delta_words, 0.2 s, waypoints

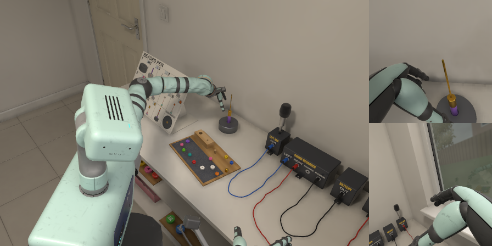R 152 543 332, 45 44 78, 90 -21 -39, 81, tips 13 -10 103, 18 89 104, 3 90 105. L 192 831 1218, 46 88 -10, -21 0 -98, 60, tips 13 10 103, 13 -88 104, 5 -36 62. Base. Camera 981, 0 62 79, 100 0 0

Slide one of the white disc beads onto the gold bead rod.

R left 1 L left 29 up 1 near 21 tipnear 1 cw 3 tipright 1 close 16t500491499i500517489m500500501 B500500500
